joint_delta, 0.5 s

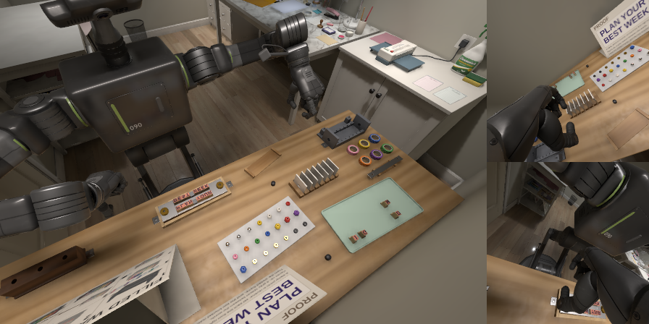R joints 99 54 -87 123 136 -95 -90, 250 -179 161, -3 2 -100, -95 30 3, 22, tips 16 21 107, 16 73 108, 6 44 74, -10 40 66, -21 39 59. L joints 135 101 -97 131 88 -89 30, 321 398 241, 0 0 -100, -100 0 0, 17, tips 17 -24 107, 17 -69 107, 6 -44 74, -10 -40 66, -21 -39 59. Torso joints 278. Base. Camera 661 -32 694, -49 33 -81, 55 84 0

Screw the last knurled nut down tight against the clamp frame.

R498511501504500492496499t500500500i501500500m500500499r500500499l500500500 L500500500500500500500501t499500500i500500500m500500500r500500499l500500500 B500500500
